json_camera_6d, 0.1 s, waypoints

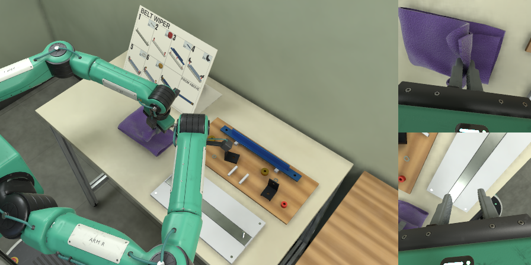R -10 115 1138, 3 62 78, 6 78 -62, 46. L -156 -13 1377, -18 45 87, 70 68 -21, 8. Base. Camera 1131, -1 -62 -79
{"right": {"position": [-0.010, 0.115, 1.138], "rotation": [0.998, -0.061, 0.016, 0.058, 0.781, -0.622], "gripper": 0.046}, "left": {"position": [-0.156, -0.013, 1.377], "rotation": [0.692, -0.575, 0.437, 0.700, 0.682, -0.212], "gripper": 0.008}, "base": [0.000, 0.000, 0.000]}

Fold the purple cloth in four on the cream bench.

{"right": {"position": [-0.010, 0.115, 1.138], "rotation": [0.998, -0.061, 0.016, 0.058, 0.781, -0.622], "gripper": 0.046}, "left": {"position": [-0.151, 0.002, 1.389], "rotation": [0.692, -0.576, 0.436, 0.700, 0.682, -0.211], "gripper": 0.006}, "base": [0.000, 0.001, 0.000]}
